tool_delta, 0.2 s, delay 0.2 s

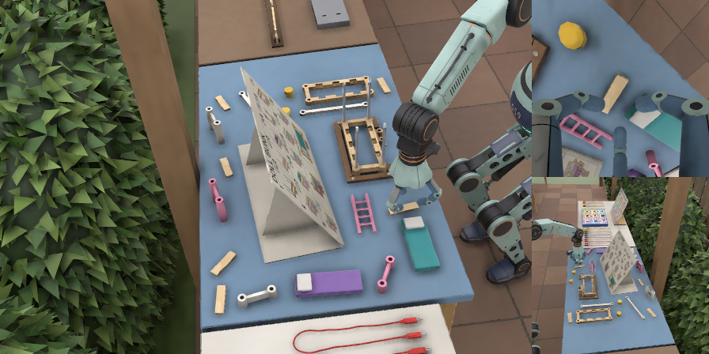R 232 1122 984, 0 100 0, 23 0 -97, 44, tips 0 -30 133, 26 15 132, -26 15 132. Base. Camera 1164, -7 71 70, 100 10 0

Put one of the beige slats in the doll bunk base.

R497494529500499500501t500500500i500500500m500500500
